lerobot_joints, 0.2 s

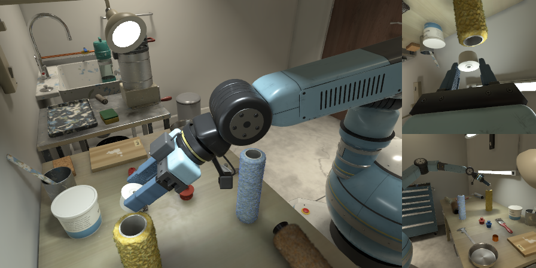R joints -91 58 -66 75 52 26 0, 731 736 295, 71 35 -61, -44 90 0, 46. Camera 521 1000 605, 27 -81 -53, -95 -30 -2
{"j1.pos": -90.6, "j2.pos": 58.1, "j3.pos": -65.6, "j4.pos": 75.4, "j5.pos": 52.1, "j6.pos": 25.8, "j7.pos": 0.1, "grip.pos": 49}

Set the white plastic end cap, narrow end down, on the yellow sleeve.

{"j1.pos": -91.1, "j2.pos": 59.0, "j3.pos": -65.4, "j4.pos": 74.5, "j5.pos": 52.3, "j6.pos": 25.1, "j7.pos": 0.7, "grip.pos": 43}
